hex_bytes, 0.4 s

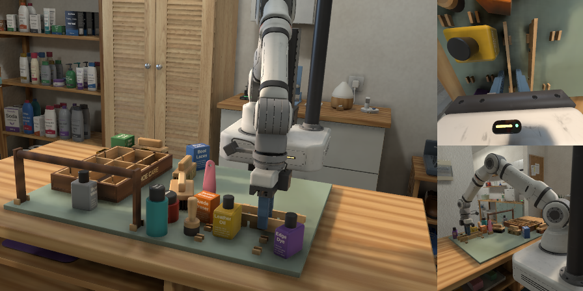R 117 403 865, 0 100 0, 35 0 94, 25. Base. Camera 440, 1 27 96, 100 -5 0

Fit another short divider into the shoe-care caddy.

800801807800800800FFA800800800
